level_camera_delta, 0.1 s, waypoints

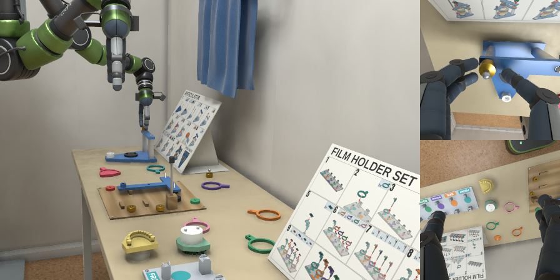R -195 89 966, -1 100 0, -21 -1 98, 126, tips 0 -75 146, 12 74 147, -12 74 147. L -261 354 1860, -3 100 5, 28 6 -96, 32, tips 0 25 145, 12 -24 147, -12 -24 147. Base. Camera 481, 1 22 98, 100 -3 0

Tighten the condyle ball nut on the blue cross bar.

R500500499500500499500t500500500i500500500m500500500 L504500502501389499499t500500499i500501500m500500500 B500501500
